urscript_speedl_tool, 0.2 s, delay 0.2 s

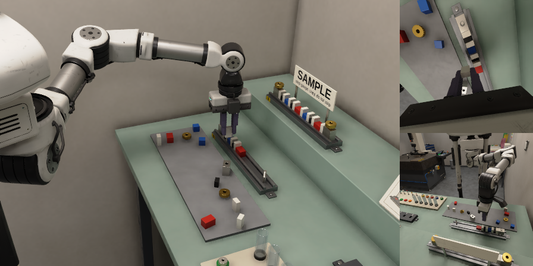R 91 657 1101, 1 100 0, 97 -1 23, 19. Base. Camera 751, 1 52 85, 100 -1 0

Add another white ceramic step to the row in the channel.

speedl(in_tool([-0.072, 0.039, 0.029, 0.00, 0.00, 0.00]), a=5)
rq_move(230)
set_base([0.000, 0.000, 0.00])
